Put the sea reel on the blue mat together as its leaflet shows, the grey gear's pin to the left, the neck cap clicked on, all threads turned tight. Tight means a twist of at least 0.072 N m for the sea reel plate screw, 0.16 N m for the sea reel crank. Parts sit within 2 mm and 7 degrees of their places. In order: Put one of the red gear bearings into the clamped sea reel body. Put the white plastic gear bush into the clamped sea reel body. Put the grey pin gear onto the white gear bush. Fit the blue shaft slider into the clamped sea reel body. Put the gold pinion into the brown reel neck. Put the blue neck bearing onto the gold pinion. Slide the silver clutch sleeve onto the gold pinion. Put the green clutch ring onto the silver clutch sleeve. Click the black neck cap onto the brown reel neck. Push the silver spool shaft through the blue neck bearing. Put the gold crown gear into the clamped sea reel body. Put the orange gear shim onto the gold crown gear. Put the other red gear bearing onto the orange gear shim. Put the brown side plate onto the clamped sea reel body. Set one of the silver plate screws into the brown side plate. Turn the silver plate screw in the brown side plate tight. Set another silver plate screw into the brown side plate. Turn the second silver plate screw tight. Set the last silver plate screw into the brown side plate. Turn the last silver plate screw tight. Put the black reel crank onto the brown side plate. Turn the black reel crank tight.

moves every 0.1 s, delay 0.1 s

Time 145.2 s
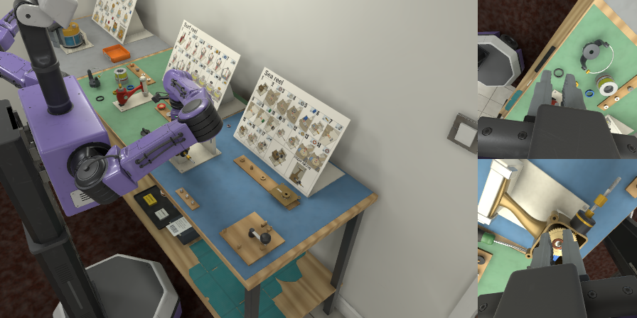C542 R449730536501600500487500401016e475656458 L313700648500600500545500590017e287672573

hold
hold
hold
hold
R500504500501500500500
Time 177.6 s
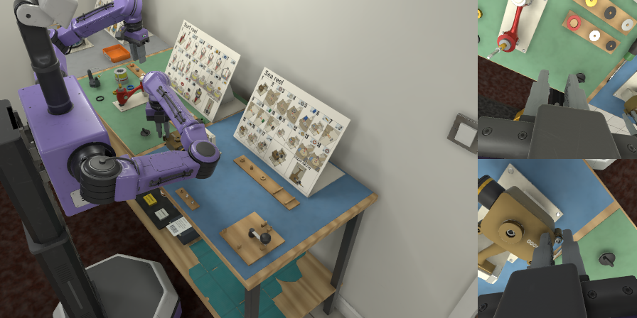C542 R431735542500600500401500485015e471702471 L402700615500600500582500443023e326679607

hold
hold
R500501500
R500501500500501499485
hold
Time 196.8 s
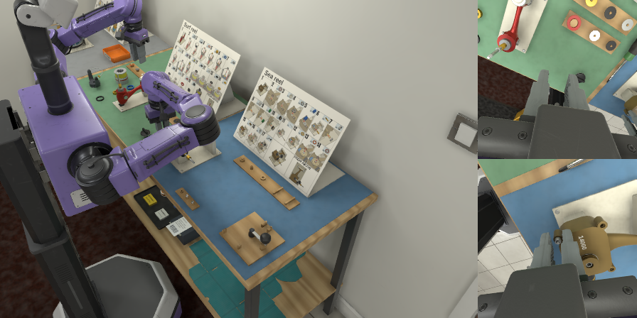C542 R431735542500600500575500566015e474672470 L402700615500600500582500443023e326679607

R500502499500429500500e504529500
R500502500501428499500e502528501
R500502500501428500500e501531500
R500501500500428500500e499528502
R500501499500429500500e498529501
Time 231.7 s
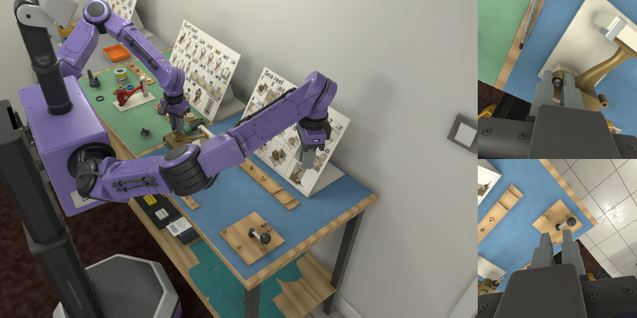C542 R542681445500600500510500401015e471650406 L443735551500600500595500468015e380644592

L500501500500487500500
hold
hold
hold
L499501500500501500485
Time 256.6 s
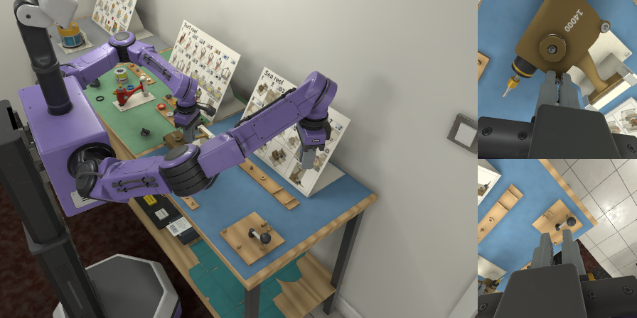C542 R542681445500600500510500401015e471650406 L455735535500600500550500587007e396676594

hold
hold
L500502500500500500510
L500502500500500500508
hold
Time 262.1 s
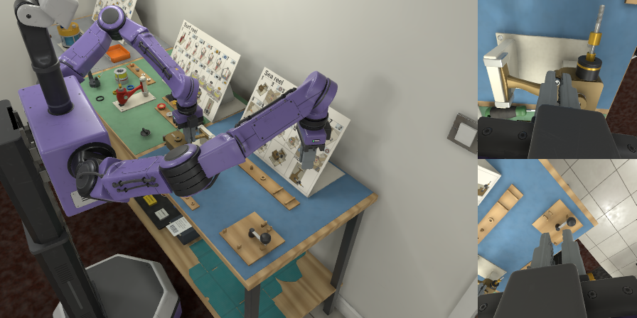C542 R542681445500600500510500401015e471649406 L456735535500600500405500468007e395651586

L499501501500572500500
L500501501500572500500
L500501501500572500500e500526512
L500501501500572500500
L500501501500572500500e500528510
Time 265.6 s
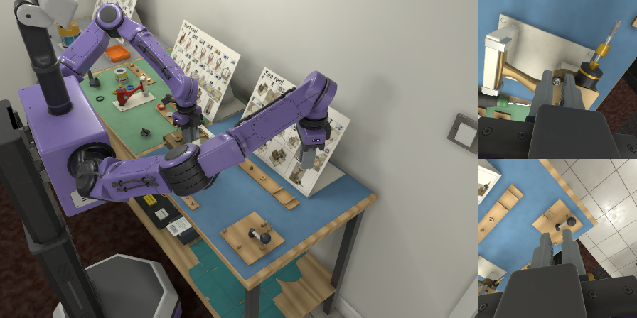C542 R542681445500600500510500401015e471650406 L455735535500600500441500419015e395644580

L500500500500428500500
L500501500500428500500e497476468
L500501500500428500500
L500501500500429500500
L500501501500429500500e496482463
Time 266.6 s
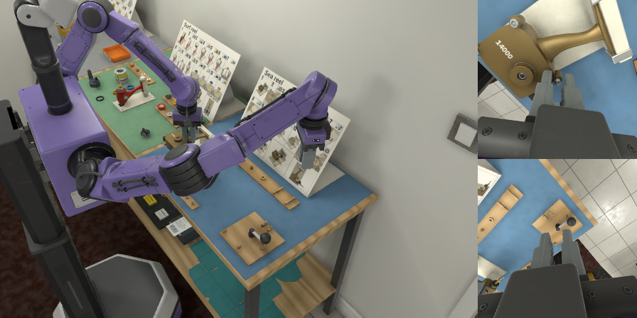C542 R542681445500600500510500401015e471649406 L455735535500600500600500508015e393626547

L499502501500498500500
hold
hold
L500501499500500500484
hold
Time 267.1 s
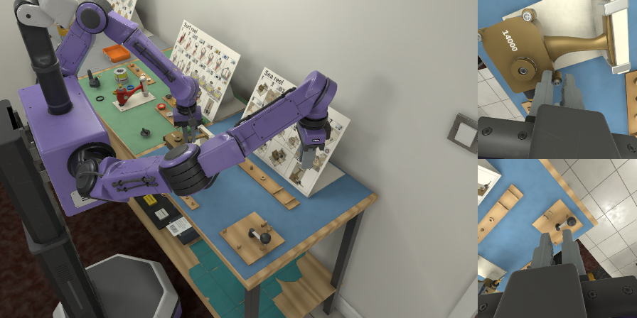C542 R542681445500600500510500401015e471650406 L455735535500600500599500513011e393626547

hold
hold
L500501500500514500500
L500501500500538500500
L500501500500559501500
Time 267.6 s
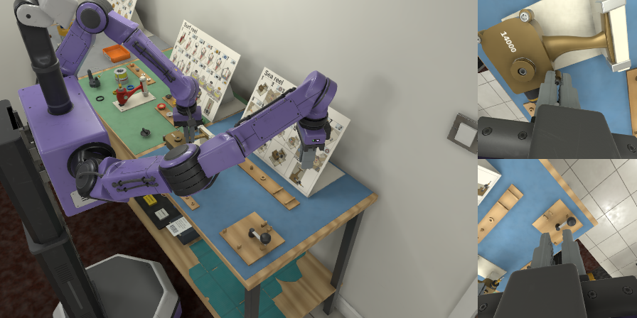C542 R542681445500600500510500401015e471650406 L455735535500600501600500504008e393626547

L499501499499569501500e500512540
L499501499499571501500
L499501499499572500500e500518543
L499501500499572500500
L499501500499572500500
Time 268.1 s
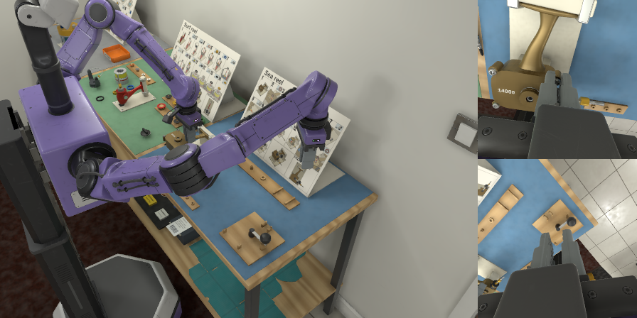C542 R542681446500600500510500401015e471650406 L456735535500600500542500409008e394633566

L499501500500572501500e501524536
L499501500500572501500
L499501500500572500500
L499501500499571500500e500527528
L499501501500571500500
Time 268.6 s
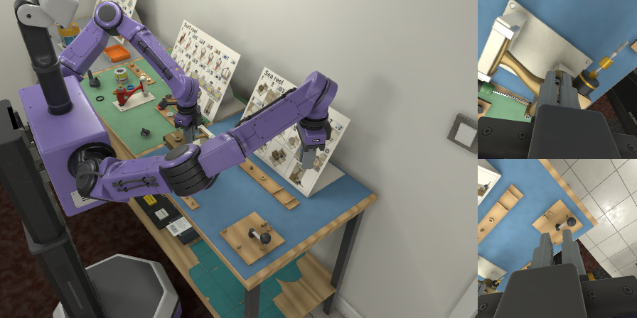C542 R542681445500600500510500401015e471649406 L456735535500600500445500416008e395642578

L499501501500571500500e500529523
L499501501500572500500
L499501501500572500500e500529518
L499501501500572500500
L500501501500572500500e501527513
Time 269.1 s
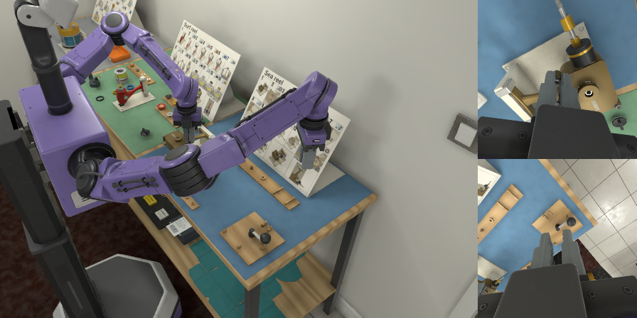C542 R542681445500600500510500401015e471650406 L455735535500600500401500513008e395655587

L500501501500572500500
L500501501500571500500e500527511
L500501501500571500500
L500501501499571500500
L500501501499572500500e500524506
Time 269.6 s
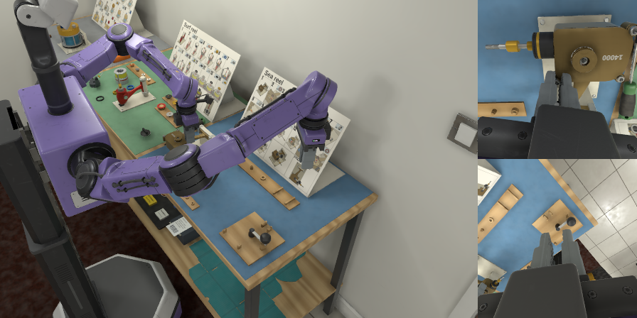C542 R542681445500600500510500401015e471650406 L455735535499600500468499595008e396667592

L500501501499572500500
L501501500500559499500e500522504
L501501500500535499500
hold
hold
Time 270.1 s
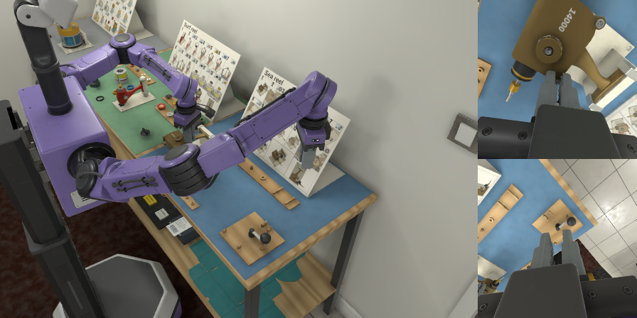C542 R541681445500600500510500401015e471650406 L455735535500600500552500586008e396677594

L500501500
hold
L500501500500499500510
L500501500500499500508
hold
hold
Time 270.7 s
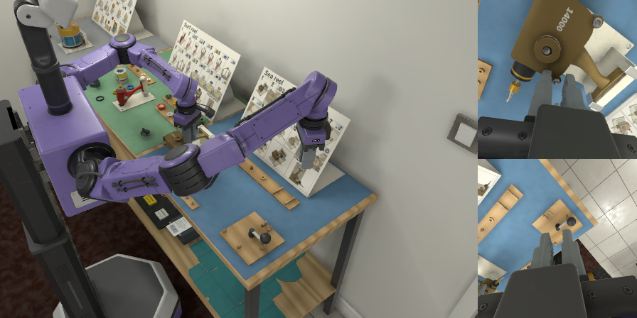C542 R542681445500600500510500401015e471650406 L455735535500600500552500585015e396677595

L500501499500487500500
L500501499500463500500
L500501500500441500500e499478497
L500501500500430500500
L500501500500428500500e498474495
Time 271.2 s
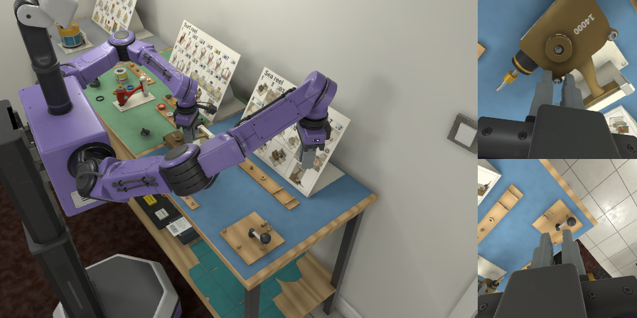C542 R542681445500600500510500401015e471650406 L455735535500600500517500598015e396673594

L500500500500428500500
L499500500500428500500e498474493
L500500500500429500500
L499501500500429500500e498474490
L500501500500428500500
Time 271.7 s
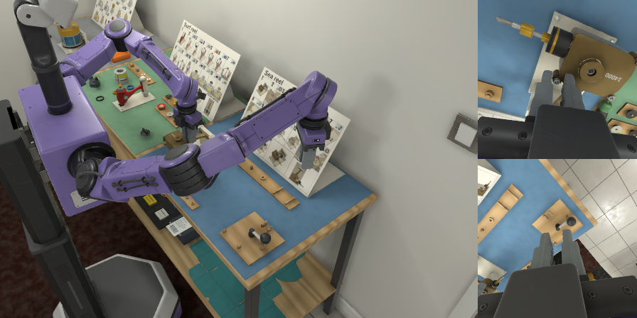C542 R542681445500600500510500401015e471649406 L455735535500600500419500558015e396661591

L500501500500428500500e498473486
L500501500500428500500
L500501500500428500500e498473482
L500501500500428500500
L500500500500429500500e497472478
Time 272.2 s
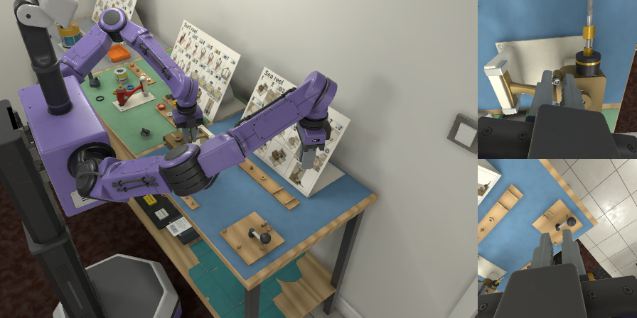C542 R542681445500600500510500401015e471650406 L455735535500600500412500452015e395649584

L500500501500429500500
L499501500500429500500e497474473
L499501500500428500500
L500501500500428500500e497476469
L500500501500428500500
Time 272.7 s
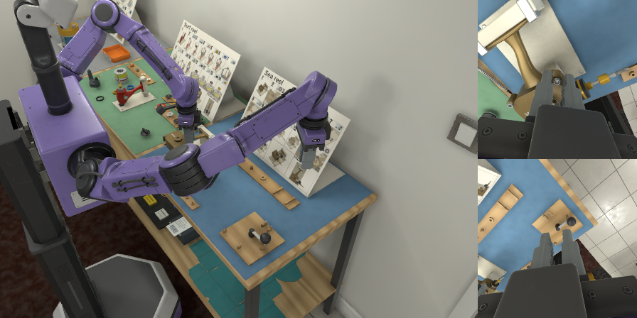C542 R542681445500600500510500401015e471650406 L455735535500600500505500400015e394637572

L500501500500429500500
L500501500500429500500e497482464
L500501500500429500500
L500501500500428500500
L500501500500442500500
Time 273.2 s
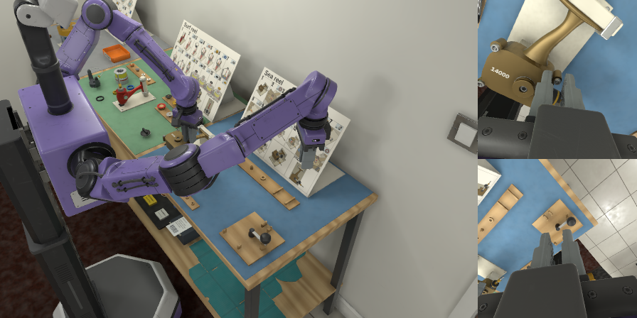C542 R542681445500600500510500401015e471649406 L455735535500600500596500472015e394627552

L500501500500466500500
hold
L500501501500498500500
hold
hold
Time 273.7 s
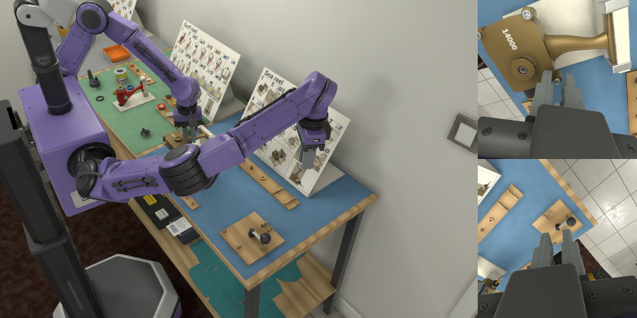C542 R542681445500600500510500401015e471649406 L455735535500600500599500513015e393626547

L500501500500500500484
hold
hold
L499501500
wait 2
L500501500500514500500e498501511
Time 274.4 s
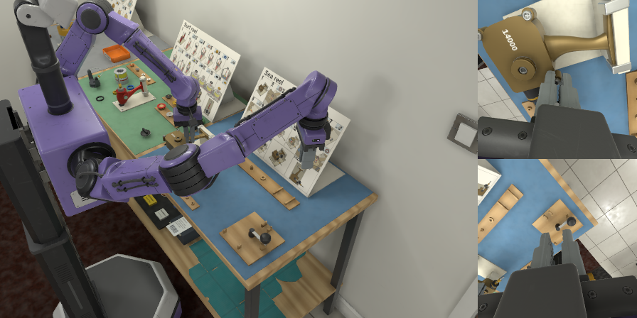C542 R542681445500600500510500401015e471649406 L455735535500600500599500513008e393626547

L500501500500538500500
L500501500500559500500
L500501500499569500500e500511540
L499501500499571500500
L499501500499571500500e500518543
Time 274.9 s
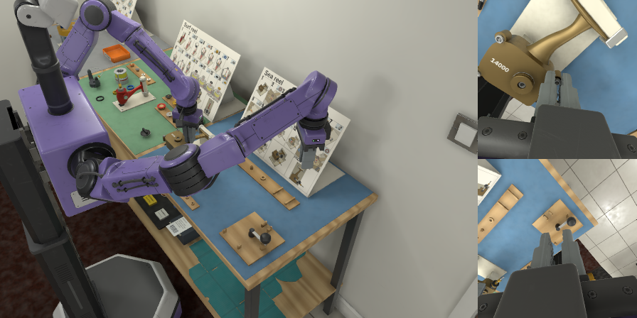C542 R542681445500600500510500401015e471650406 L456735535500600501589500455008e394628556

L499501500499571500500
L499501500500572500500
L499501500500572500500e501524534
L499501500500572500500
L499501500500571501500e501528531
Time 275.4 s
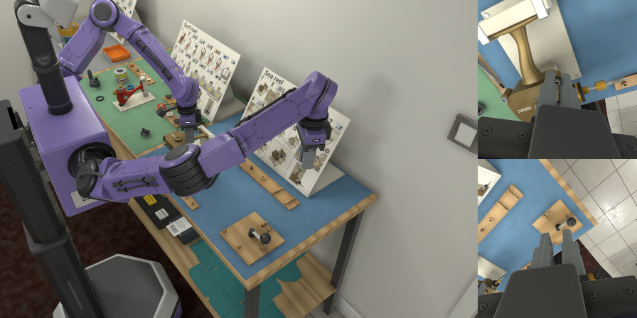C542 R542681445500600500510500401015e471650406 L456735535501600500498500400008e394637573

L499501500500571501500
L499501500500571500500
L499501501500572500500e500528522
L499501501500572500500
L499501501500572500500e501529517
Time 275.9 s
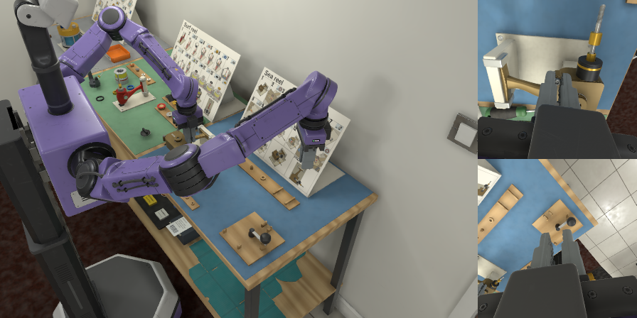C542 R542681445500600500510500401015e471650406 L456735535500600500409500458008e395650584

L500501501500572500500
L500501501500571500500e501527513
L500501501500571500500
L500501501500572500500e500526510
L500501501500572500500
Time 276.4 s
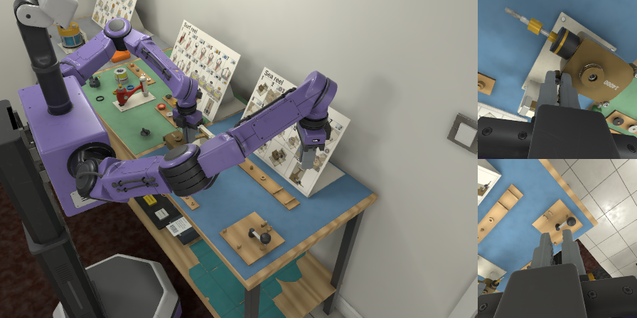C542 R542681445500600500510500401015e471649406 L455735535500600500423500563007e396663591

L500501501500572500500e500525507
L500501501500572500500
L500501500500572500500e501527505
L500501500500558500500
L500501500499534500500
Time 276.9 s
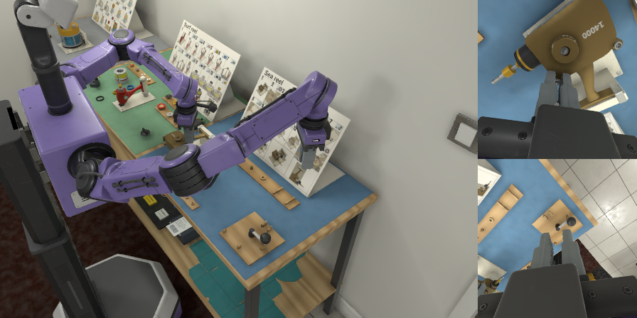C542 R542681445500600500510500401015e471650406 L455735535500600501524500597007e396674594

hold
hold
L500501500500500500500
hold
L500501500500500500510
L500501500500500500508
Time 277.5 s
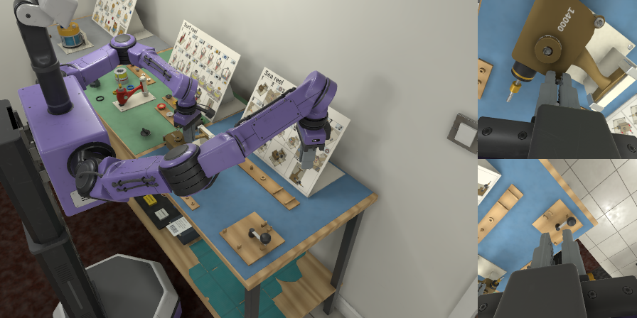C542 R542681445500600500510500401015e471649406 L455735535500600500552500585007e396678595

hold
hold
L500501500500486500500
L500501500500463500500
L500501500500441500500e499477497
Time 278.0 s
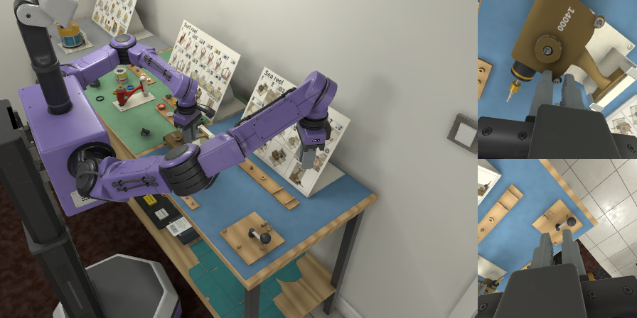C542 R542681445500600500510500401015e471649406 L455735535500600500549500587015e396677595

L500500500500431500500
L499500500500428500500e499475494
L500500500500428500500
L499501500500428500500e499474492
L500501500500428500500
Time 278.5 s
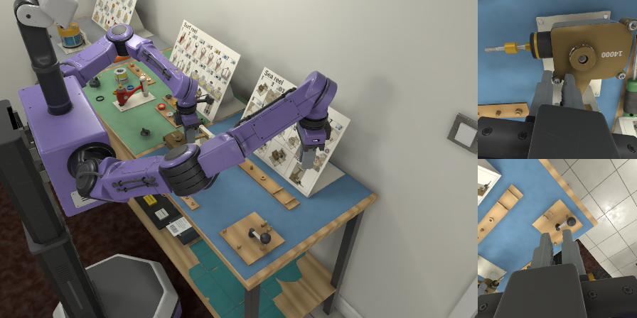C542 R542681445500600500510500401015e471650406 L455735535500600500452500588015e396667593

L500501500500428500500e499473489
L500501500500428500500
L500500500500429500500e498473486
L500500500500429500500
L499501500500429501500e498472482
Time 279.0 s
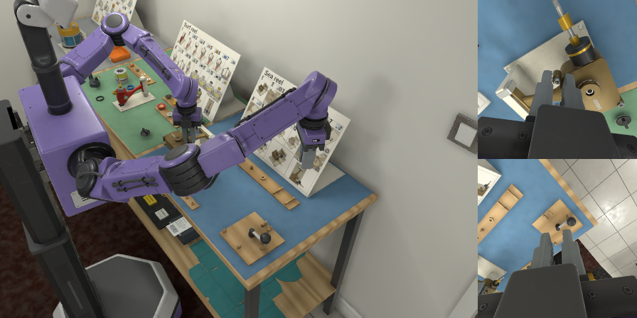C542 R542681445500600500510500401015e471650406 L455735535500600500400500495015e395654587

L500501500500428500500
L500501500500428500500e498473479
L500500500500428500500
L499501500500428500500
L500501500500428500500e497474471
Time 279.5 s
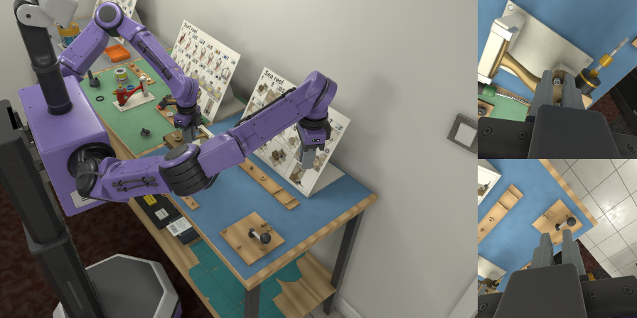C542 R542681445500600500510500401015e471649406 L455735535500600500461500408015e395642578

L500501500500429500500
L500500500500429500500
L500500501500429500500e496479465
L500500500500428500500
L500501500500428500500
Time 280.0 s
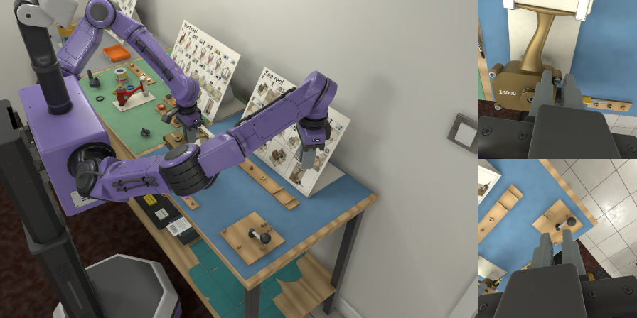C542 R542681445500600500510500401015e471650406 L455735535500600500574500433015e394630560

L500501500500428500500e496487463
L500501501500442499500
L500501501500466499500
hold
hold
